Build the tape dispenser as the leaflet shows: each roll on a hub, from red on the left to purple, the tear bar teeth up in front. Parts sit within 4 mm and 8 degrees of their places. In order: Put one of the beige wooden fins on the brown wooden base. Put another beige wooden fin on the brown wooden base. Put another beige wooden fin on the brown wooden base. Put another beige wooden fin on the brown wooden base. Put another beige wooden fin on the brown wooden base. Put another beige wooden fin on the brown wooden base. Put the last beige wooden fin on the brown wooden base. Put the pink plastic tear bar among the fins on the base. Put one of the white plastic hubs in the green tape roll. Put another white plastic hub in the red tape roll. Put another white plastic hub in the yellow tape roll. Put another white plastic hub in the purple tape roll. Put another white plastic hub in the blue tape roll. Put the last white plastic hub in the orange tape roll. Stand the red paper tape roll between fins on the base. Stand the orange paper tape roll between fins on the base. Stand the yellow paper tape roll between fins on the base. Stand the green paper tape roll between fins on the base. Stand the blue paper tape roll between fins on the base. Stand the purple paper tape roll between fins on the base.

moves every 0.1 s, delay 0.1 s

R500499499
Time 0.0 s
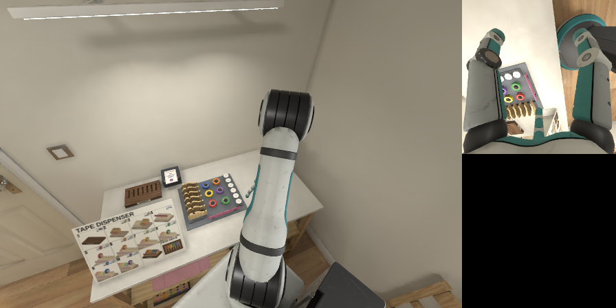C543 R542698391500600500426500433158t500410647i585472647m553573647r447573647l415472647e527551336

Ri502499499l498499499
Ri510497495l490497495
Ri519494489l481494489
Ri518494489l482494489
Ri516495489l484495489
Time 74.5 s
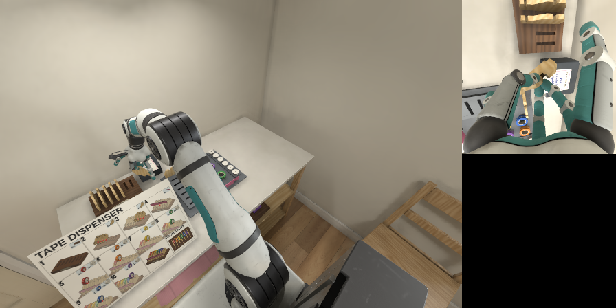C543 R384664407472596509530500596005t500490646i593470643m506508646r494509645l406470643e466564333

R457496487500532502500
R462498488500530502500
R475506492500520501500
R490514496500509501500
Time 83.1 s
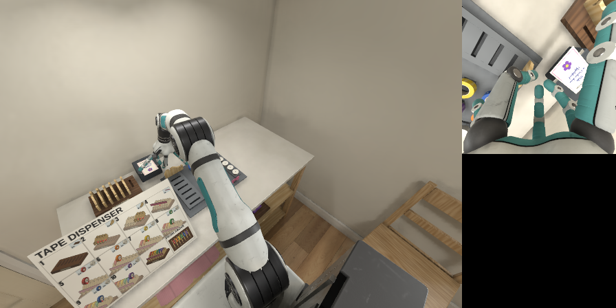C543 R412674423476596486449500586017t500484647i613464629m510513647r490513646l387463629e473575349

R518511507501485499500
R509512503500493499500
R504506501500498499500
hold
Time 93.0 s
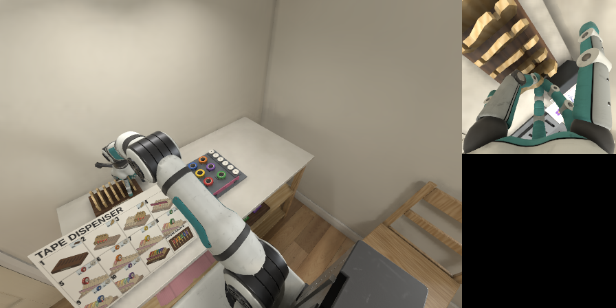C543 R368682406475593527575501566005t500490646i594470644m505508647r494508646l411471645e454575332

R499502502496500496500
R498503503496500497500
R499504502497500498500
R500502501498500498500
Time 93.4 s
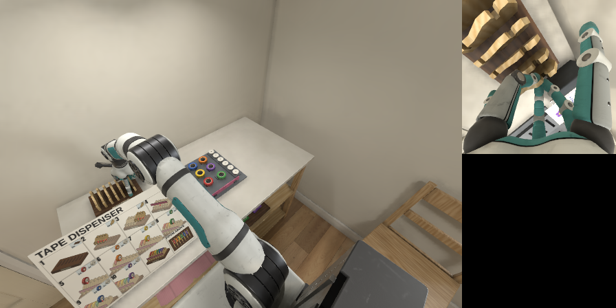C543 R368683406479595523575501566005t500490646i594470644m505508647r494509646l411471645e452579333

R501501501
R501500501
R502500500
hold
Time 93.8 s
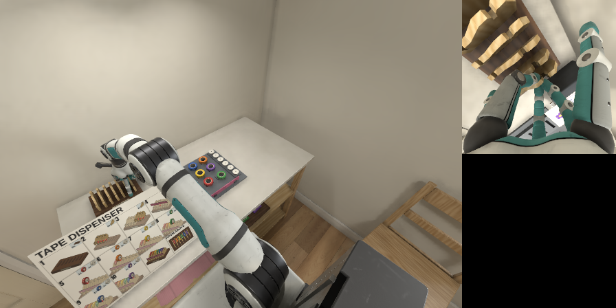C543 R367684407481596521575501566005t500490646i594470644m505508647r494509646l411471645e451582334

hold
R504499494500503500500
R506499487500506500500
R508499483500507500500m486479482
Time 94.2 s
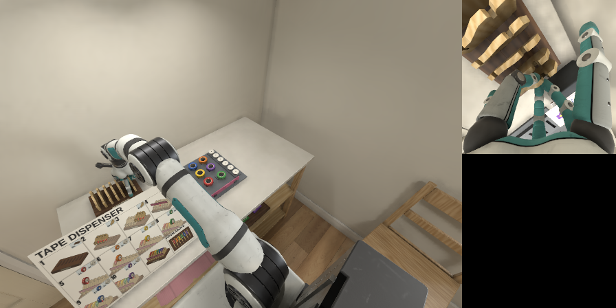C543 R368684406481596522576501565005t500490646i594470644m506508647r494509646l411471645e452581333

R508500482500507500500
R508501483499508500500
R507501484499508500500
R507501484499508500500
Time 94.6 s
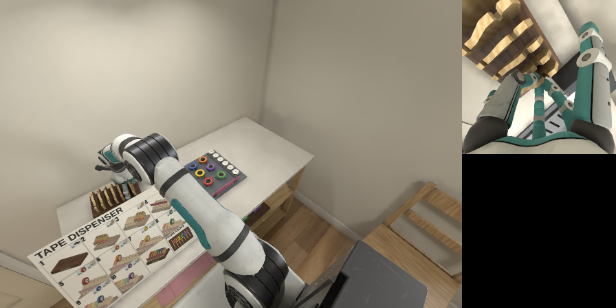C543 R370684400483596524583501556005t500490646i594470644m506508647r495509646l411471645e452575330

R507501484500508500500
R507501483500508500500
R507501484499508500500
R507501485499508500500
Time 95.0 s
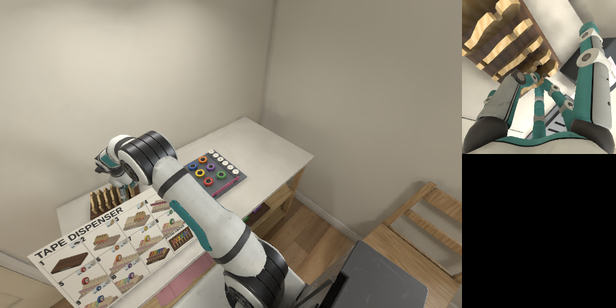C543 R373684394486595526589501545005t500490646i594470644m506508647r495509646l411471645e453571326

R506501485499508500500
R506501485499508500500
R505501487500507499500
R503501494
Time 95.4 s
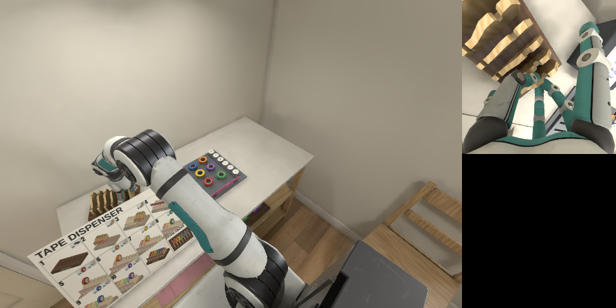C543 R375684389489596527594501534005t500490646i594470644m506508647r495509646l411471645e453569324

R500501500499501500500
hold
hold
hold
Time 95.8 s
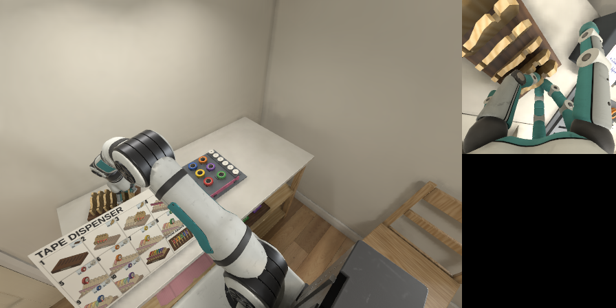C543 R375684389490596527595501531005t500490646i594470644m506508646r494509646l411471645e453569323

Rt500513492m492489492r506490493
Rt500499500m500499500r500499500
Rm500501500r500501500
hold
Rt500499500m500500499r500500499
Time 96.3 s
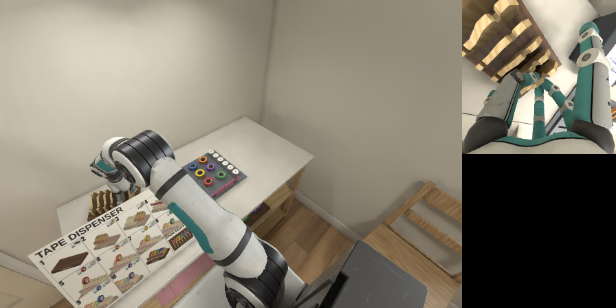C543 R375684389490596527595501531008t500488647i594470644m507510647r494510647l411471645e453569324

Ri501500499m501500499r500500499l498499499
Rt500494500m503503499r498502499
Rt500493500
Rt500492501
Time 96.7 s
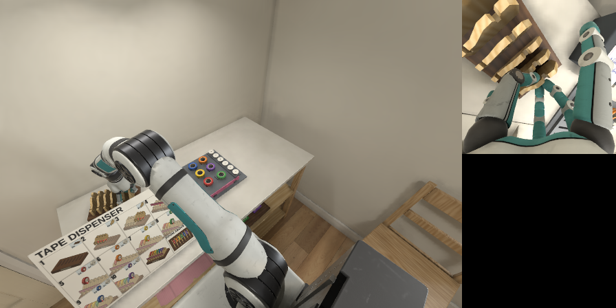C543 R375684389490596527595501531012t500488645i594470643m508512647r492512646l410471644e453569324

Rm501501500
R500492500t500492503
R500478500500499500500t500491504
R513473503500492499500
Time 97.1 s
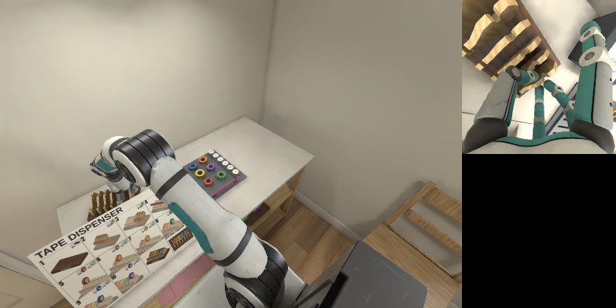C543 R375682389490596527595501531017t500483645i595470643m510514646r491513646l409471644e453568323

R537480508499481497500t500500501i504499498l496499498
R553489513499473495500t500504499i510496493l489497494
R557495514499470495500t500504499i513495491r499501500l487496492
R556499514498469495500i511496491r499501501l485495490
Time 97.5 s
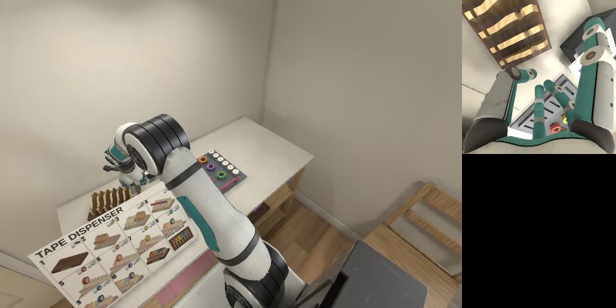C543 R391675392487597523581497558018t500481647i600468639m510514646r491513646l403469641e463559323

R556500514498469495500i509497493l488496491
R557500514499469494500l492497493
R558499514499468494500l496498496
R559499513498468494500i504499496l497499498
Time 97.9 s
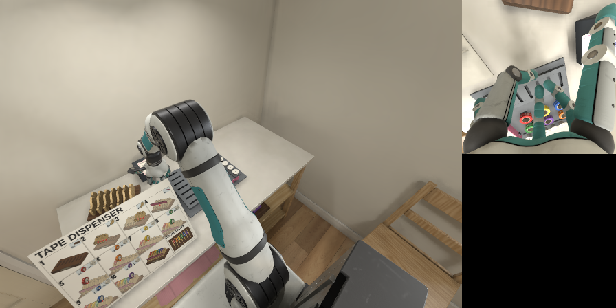C543 R415675398486598515546493588018t500483646i609464632m510514646r490514647l390464631e475552326

R561500511498468494500
R562499509499468494500i503499497
R563499507499468495500i504499496
R563499504499469495500
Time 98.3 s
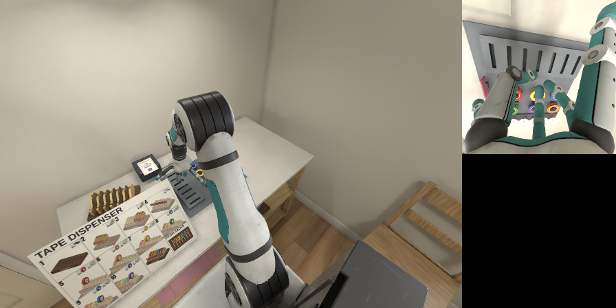C543 R442675402489599507499493600018t500483646i610464632m510514646r490514647l387463629e486549329

R564500501499471494500
R563500499499472494500
R563499497499472494500
R559505496499474495500
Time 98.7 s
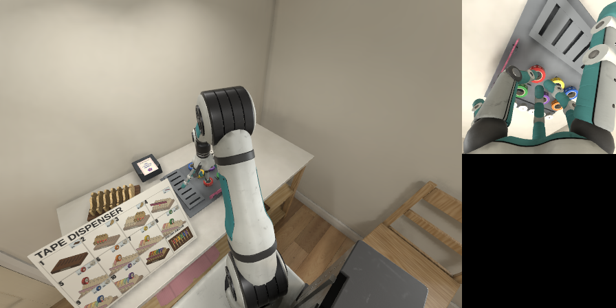C543 R469675402494600501457497590018t500483646i611464631m510514646r490514647l387463629e496546329

R549518497499479496500
R534529498500485497500
R516529498500492498500
R504522498
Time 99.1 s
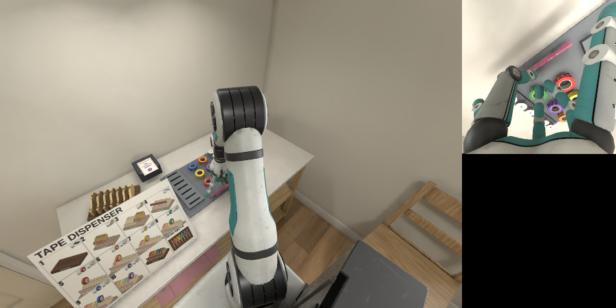C543 R487684401499600499433500575018t500483646i611464631m510514646r490514647l387463629e502547332

R500511499
hold
hold
hold
hold
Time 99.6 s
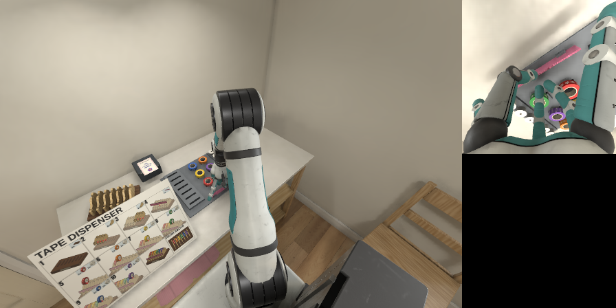C543 R488689401499600499433500574018t500483646i611464631m510514646r490514647l387463629e502549335

hold
hold
R499500499
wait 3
R501504497501501499500
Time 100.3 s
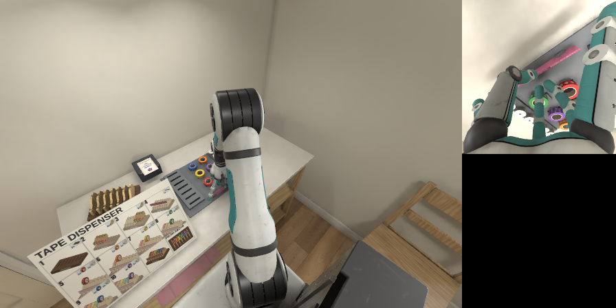C543 R487689401499600499433500574018t500483646i611464631m510514646r490514647l387463629e501550336

R502509495
R501511496
R501510498
R501506499
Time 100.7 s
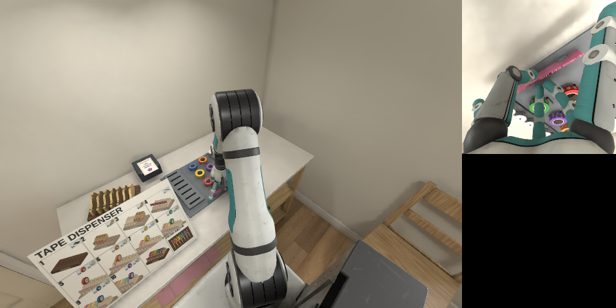C543 R488693400500600500434500575018t500483646i611464631m510514646r490514647l387463629e501551337

hold
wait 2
Rt500503500i502499498m498497500r502497500
Rt500504500m497496500r503495500
Rt500505500
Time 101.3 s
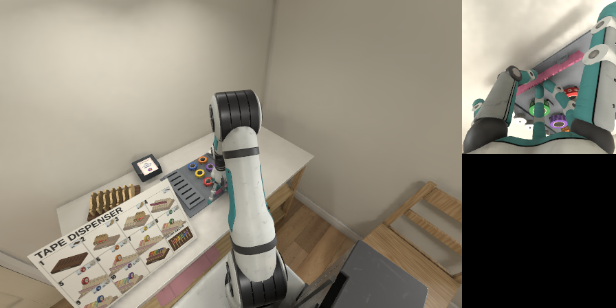C543 R488694400500600500434500575017t500483646i611464631m510513647r491514647l387463629e501551338

Rt500505500m497496500r503495499
Rt500505500m497496500r503495499
Rt500505500m497496500r504495500
Rt500505500m495495501r504495501
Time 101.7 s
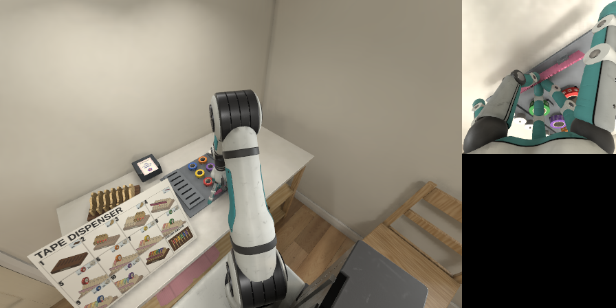C543 R488694400500600500434500575006t500490647i611464631m507509647r493509647l387463629e501551338

Rt500501499m495495501
Rt500505496i500500499m495495495r505495495l502501501
Rt500510493i497501502m493492491r507492491l505501504
Rt500513492i494502505m492490489r509490490l506502505
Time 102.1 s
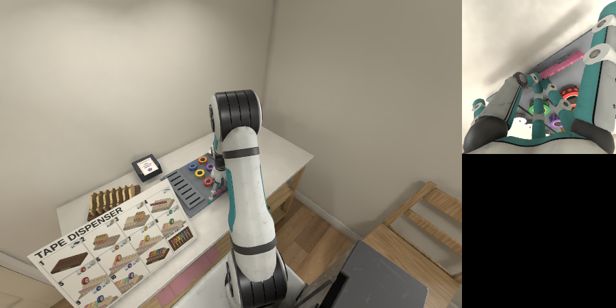C543 R488694400500600500434500575003t500491647i611464631m506506650r493507649l388464630e501551338

Ri494502504l506502505
R500492499i496501503m491489492r509489492l506502505
R500481499i498500501l506502505
R498466500l506502504
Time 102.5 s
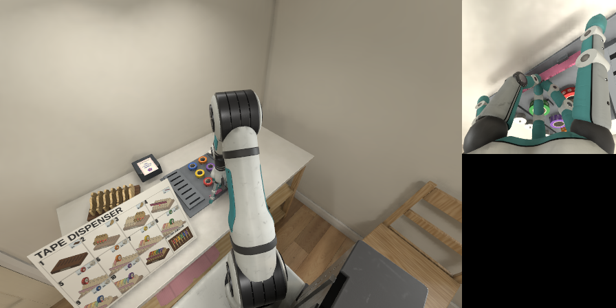C543 R488693400500600500434500575001t500493645i600468640m506507647r494507647l395466635e501551337

R493453501500501500500i501500499l506502504
R478456503500502500500l506502504
R458474506500503500500l507502504
R444491509500503500500l507502504
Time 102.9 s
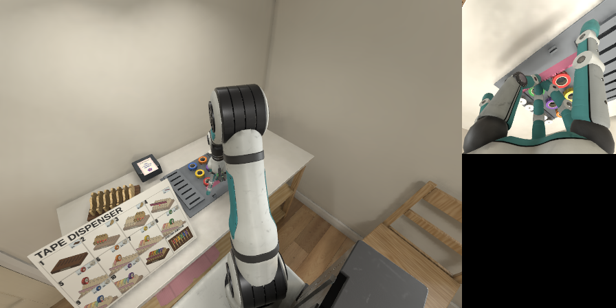C543 R483676401500600501435500576001t500493645i596469643m506507647r494507647l402468640e501544328

R439498510501503500500
R439499509501504501500m491490492l504502502
R439499508501504501500
R439500506501504501500
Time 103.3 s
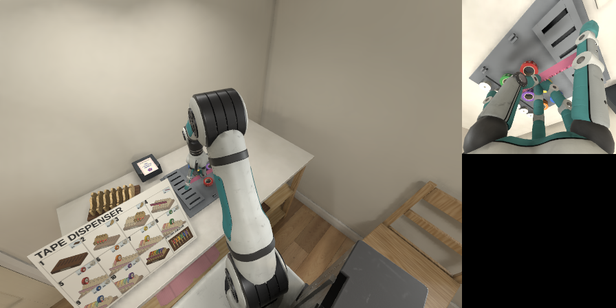C543 R458674405501600501439499579001t500493645i595469643m506507647r494507647l408470644e491549331

R439500503501504501500
R439500498501505501500
R440499493502505502500
R441499487502505502500
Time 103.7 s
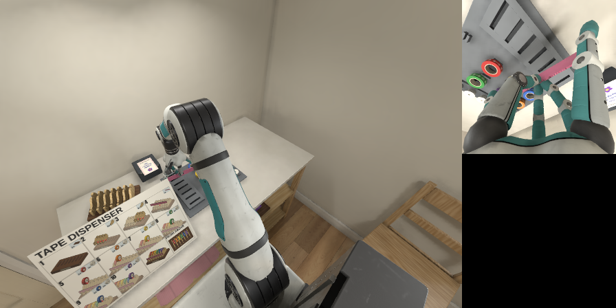C543 R431674406501600502445498583001t500493645i595469643m506507647r494507647l410471645e478556334

R442499481501505501500
R443500476501506501500
R445500472501506502500
R448499469501506502500
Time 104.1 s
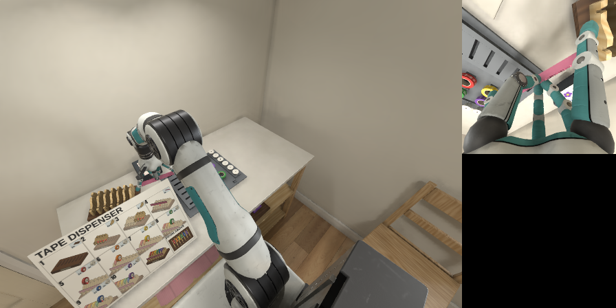C543 R405674399500600505452496587001t500493645i595469643m506507647r494507647l410471645e467562331

R448499468502506501500
R448500468502506501500
R449500467501506501500
R450499468501505502500r510489491l501500500
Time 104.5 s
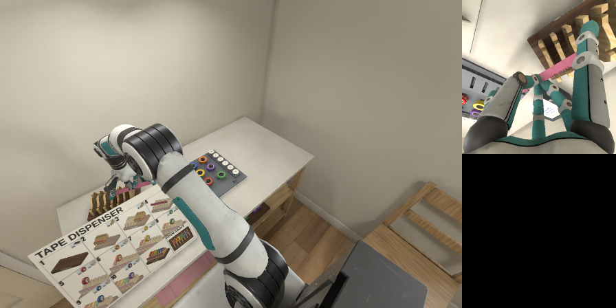C543 R381674386500600507460493591001t500493645i595469643m506507647r494507647l410471645e456568326

R451499469501505502500
R459500474501505501500
R472503481
R486503490500502501500
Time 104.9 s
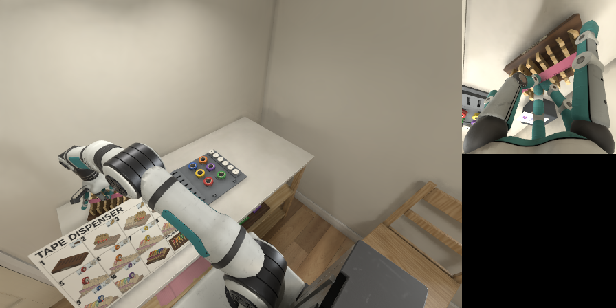C543 R360675373499600509468492594001t500493645i595469643m506507647r494507647l411471645e445577321

R496501496
hold
hold
hold
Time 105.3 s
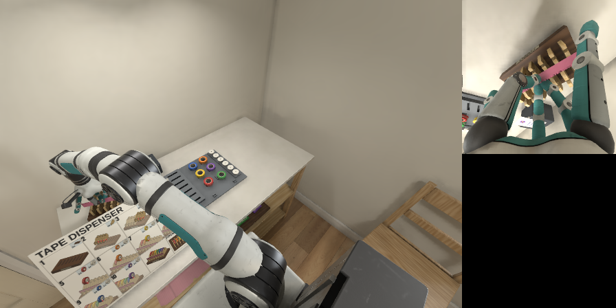C543 R356676370499600509470491595001t500493645i595469643m506507647r494507647l411471645e443580320

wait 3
R502499501
Rm490491492
hold
R502498500
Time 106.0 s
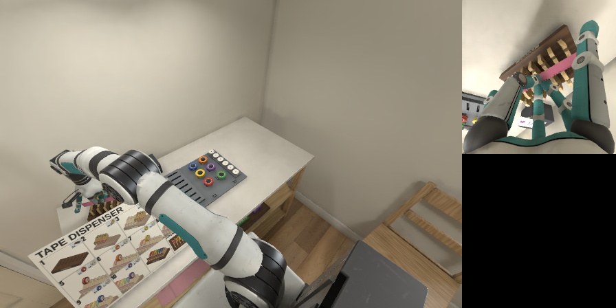C543 R356676370499600509470491595001t500493645i595469643m506507647r494507647l411471645e443580320

hold
R502500500
R501508499500499499500
R501516498500498499500
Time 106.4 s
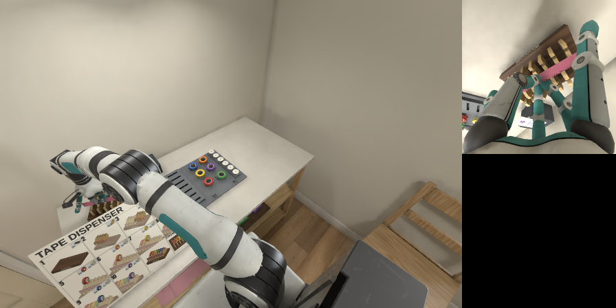C543 R357676370499600509469491595001t500493645i595469643m506507647r494507647l411471645e443580320

R501515499
R502510500
R502508500
R502508500r511490491
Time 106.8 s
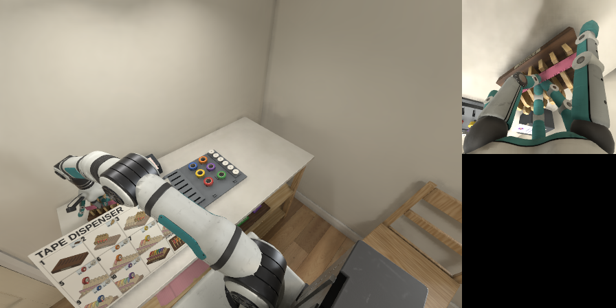C543 R357683370500600509468492594001t500493645i595469643m506507647r494507647l411471645e442583320

R501504500
hold
hold
Rt500508495i504499498m493493494r508492493
